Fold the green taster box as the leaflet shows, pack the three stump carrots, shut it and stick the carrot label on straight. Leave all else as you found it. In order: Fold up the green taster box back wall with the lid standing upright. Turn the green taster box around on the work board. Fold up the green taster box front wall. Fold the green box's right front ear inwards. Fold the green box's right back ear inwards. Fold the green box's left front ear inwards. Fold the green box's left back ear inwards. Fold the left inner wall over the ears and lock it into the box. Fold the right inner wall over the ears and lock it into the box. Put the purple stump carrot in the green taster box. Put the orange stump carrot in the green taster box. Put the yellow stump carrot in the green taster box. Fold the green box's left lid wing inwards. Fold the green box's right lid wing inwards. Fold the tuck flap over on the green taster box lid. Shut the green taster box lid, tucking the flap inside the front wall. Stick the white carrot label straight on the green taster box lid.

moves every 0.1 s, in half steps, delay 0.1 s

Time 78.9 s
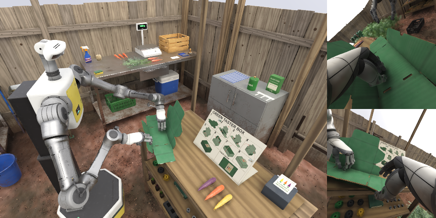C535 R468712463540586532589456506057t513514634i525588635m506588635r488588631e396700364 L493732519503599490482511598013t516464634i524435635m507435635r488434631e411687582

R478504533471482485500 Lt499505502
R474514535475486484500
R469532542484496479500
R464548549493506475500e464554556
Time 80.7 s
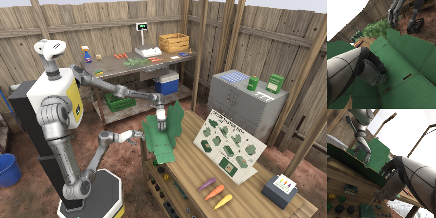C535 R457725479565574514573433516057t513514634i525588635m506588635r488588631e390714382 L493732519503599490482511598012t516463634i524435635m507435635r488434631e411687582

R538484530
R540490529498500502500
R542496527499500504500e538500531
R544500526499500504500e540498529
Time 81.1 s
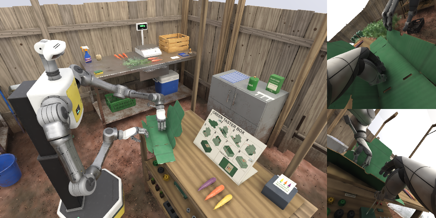C535 R464722485564575514573434517057t513514634i525588635m506588635r488588631e396715388 L493732519503599490482511598012t516463635i524435635m507435635r488434631e411686582

R542496527499500504500e538498531
R538486528499500506500 Lt499507501
R539478523498500511500
R540476517497500515500
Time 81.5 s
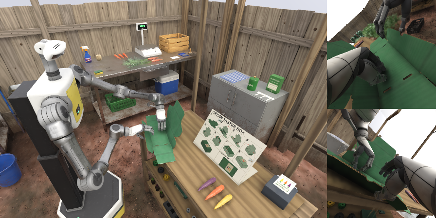C535 R473721490561578514576437517057t513514634i525588635m506588635r488588631e404715395 L493732519503599490482511598012t516463635i524435635m507435635r488434631e411687582

R543480512497500517500
R547488514497500517500e547482524
R549496511495500517500
R545502510495500517500
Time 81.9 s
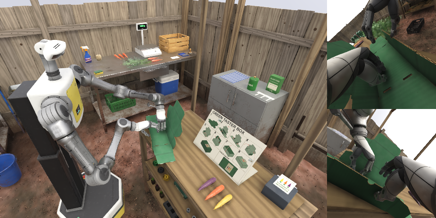C535 R482718494552585512583447519060t512512634i525588635m506588635r488588631e412712401 L493732519503599490482511598013t516464634i524435635m507435635r488434631e411687582

R528502507t501504500
R511500502
Rt501506500
Rt501507500
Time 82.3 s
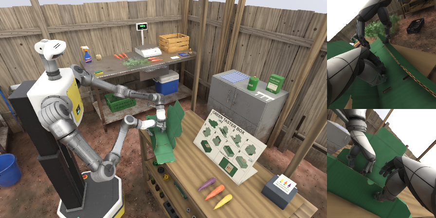C535 R488719495545589510587454520061t512510634i525588635m506588635r488588631e418710404 L493732519503599489482511598012t516464634i524435635m507435635r488434631e410687582

R504500499500500500500t501507500
R515506503499500504500t501508500
R528510507500500508500
R534514508500500508500t501508500
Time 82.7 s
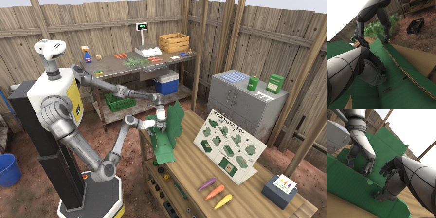C535 R489719495543590510587455520060t512512634i525588635m506588635r488588631e418710405 L493732519503599489482511598012t516464634i524435635m507435635r488434631e410687582

R532518506499500506500
R521518502e513494502
R510520500t501508500 Lt499507502
R506528499t502510500
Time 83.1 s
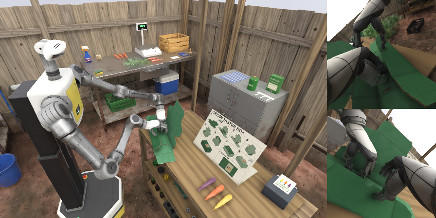C535 R494721497539592509589460520060t512511634i525588635m506588635r488588631e422708407 L493732519503599489482511598012t516464634i524435635m507435635r488434631e411687582

R504532499500500498500
R506538499 Lt499506502
R508544500t501507500
R510542500
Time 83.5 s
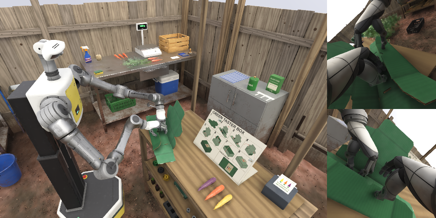C535 R493723496538592509590461521056t513516634i525588635m506588635r488588631e422708407 L493732519503599490483511598013t516465634i524435635m507435635r488434631e411687581

hold
Rt500502502
R514538501t500501502 Lt499505501
Rt500500502
Rt500499502 Lt499505501
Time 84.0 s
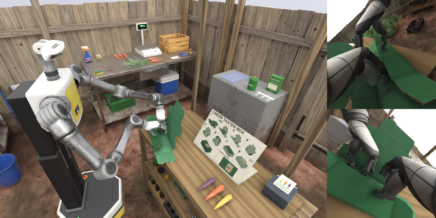C535 R493723496536593509590463522053t513519633i525588635m506588635r488588631e422708407 L493732519503599490483511598013t516464635i524435635m507435635r488434631e411687581

Rt499498502
Rt499497502 Lt499505501
Rt499496501
Rt499496501
Rt499495501
Rt499494501
hold
Rt499493501
Rt499492501 Lt499505501
hold
Rt498491501 Lt499504501
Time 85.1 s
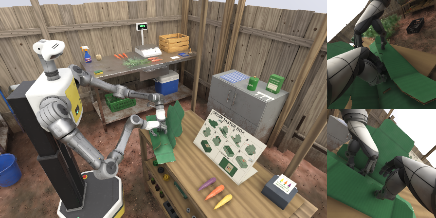C535 R493723496536593509590463522055t513517634i525588635m506588635r488588631e422708407 L493732519503599490483511598013t516464634i524435635m507435635r488434631e411687581

hold
Rt498491501
Rt498490501
R510542500
Rt498489501
Rt498488501
hold
Rt498487501
hold
Rt498487501
hold
Rt498486500
hold
Rt498486500
hold
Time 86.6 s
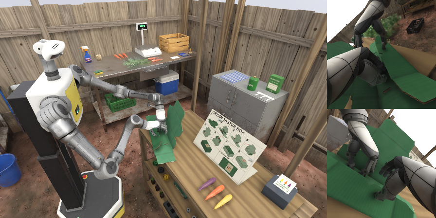C535 R493723497536593509590463522058t512513634i525588635m506588635r488588631e422708407 L493732519503599489483511598013t516464634i524435635m507435635r488434631e411687581

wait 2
Rt498491500
hold
Rt499492500
hold
Rt499493500
Rt499493501
R507534497t499494501
R499512494t499495501
R488488490502502487500e485506485
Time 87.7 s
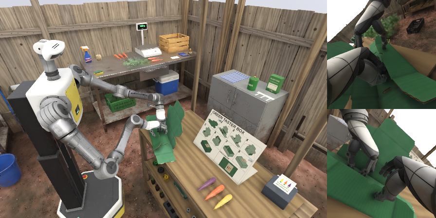C535 R493723497536593509590463522059t512513634i525588635m506588635r488588631e422708407 L493732519503599489483511598012t516464634i524435635m507435635r488434631e411687581

R472472479505502481500e474508470
R455470466506500477500t500501500e461512454 Lt499505502
R454484450506500477500t500503500e452512440 Lt499506502
R464498438505500481500t501505500e448506430
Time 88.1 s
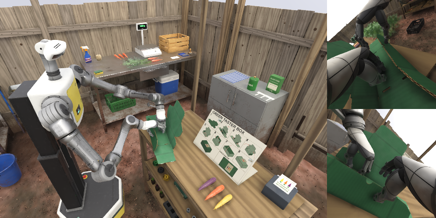C535 R488719493545589510587454520065t511507634i525588635m506588635r488588631e418710402 L493732519502599489482511598011t516462634i524435635m507435635r488434631e410687582

R469508433505500485500t501505500e446500427 Lt499506502
R474512436510502488500t501504500e446496429 Lt499506502
R485514444518504499500t501503500
R499516451525508512500
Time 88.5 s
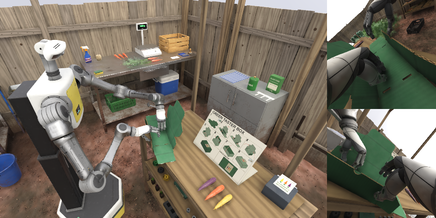C535 R482719480555582514581444517059t512512634i525588635m506588635r488588631e407710387 L493732519502599489482511598012t516463634i524435635m507435635r488434631e410687582

R507518460528508519500
R508518464530508519500 Lt499506501
R508516464530508519500
R507516462530508519500e474494470
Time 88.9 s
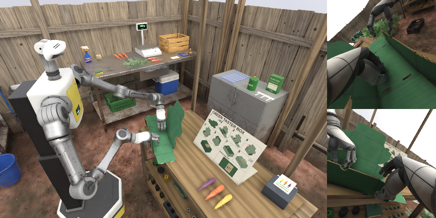C535 R482722472547584528587451502058t513514634i525588635m506588635r488588631e399710379 L493732519502599489482511598012t516463635i524435635m507435635r488434631e410687582

R507516462530508519500e476492470
R508516464530508519500e475492474 L496524499
R508518464530508519500e473492477 Lt499506502
R506516468526508518500
